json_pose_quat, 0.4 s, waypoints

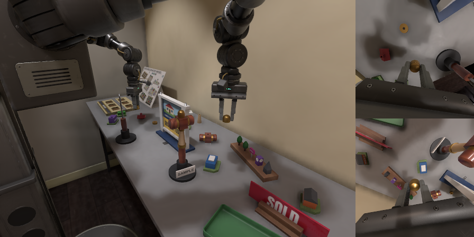R 519 -297 233, 0 0 -100, -60 80 0, 26. L 443 298 137, 0 0 -100, -77 -64 0, 26. Camera 15 -683 489, 55 74 -39, 80 -61 -3
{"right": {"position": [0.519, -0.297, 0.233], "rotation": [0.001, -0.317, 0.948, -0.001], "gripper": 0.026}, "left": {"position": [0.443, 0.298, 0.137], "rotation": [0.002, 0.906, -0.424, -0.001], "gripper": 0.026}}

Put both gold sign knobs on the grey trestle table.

{"right": {"position": [0.496, -0.358, 0.158], "rotation": [0.000, -0.204, 0.979, 0.001], "gripper": 0.000}, "left": {"position": [0.436, 0.312, 0.042], "rotation": [0.000, 0.817, -0.576, 0.002], "gripper": 0.000}}
